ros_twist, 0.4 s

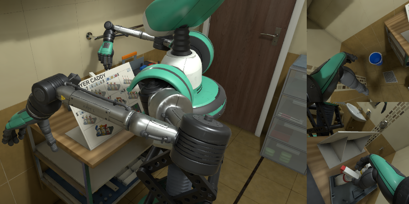R 520 -361 206, -2 0 -100, -20 98 0, 30, tips 15 24 124, 23 70 126, 6 69 126, -10 40 66, -21 39 60. L 301 437 335, -1 0 -100, -100 0 1, 96, tips 15 12 123, 21 -106 124, 4 -106 125, -12 -107 122, -28 -104 102. Base. Camera -162 834 797, 27 -81 -52, -94 -34 4

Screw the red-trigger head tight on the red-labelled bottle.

right_twist: {linear: {x: 0.003, y: 0.002, z: -0.044}, angular: {x: 0.00, y: 0.00, z: -0.19}}
right_gripper: {position: 0.014}
right_thumb: {thumb_x: 0.000, thumb_y: 0.011, thumb_z: 0.000}
right_index: {index_x: 0.000, index_y: -0.016, index_z: -0.002}
right_middle: {middle_x: 0.000, middle_y: -0.016, middle_z: -0.002}
right_ring: {ring_x: 0.000, ring_y: 0.000, ring_z: 0.000}
right_little: {little_x: 0.000, little_y: 0.000, little_z: 0.000}
left_twist: {linear: {x: 0.000, y: 0.000, z: 0.000}, angular: {x: 0.00, y: 0.00, z: 0.00}}
left_gripper: {position: 0.096}
left_thumb: {thumb_x: 0.000, thumb_y: 0.000, thumb_z: 0.000}
left_index: {index_x: 0.000, index_y: 0.000, index_z: 0.000}
left_middle: {middle_x: 0.000, middle_y: 0.000, middle_z: 0.000}
left_ring: {ring_x: 0.000, ring_y: 0.000, ring_z: 0.000}
left_little: {little_x: 0.000, little_y: 0.000, little_z: 0.000}
cmd_vel: {linear: {x: 0.000, y: 0.000}, angular: {z: 0.000}}
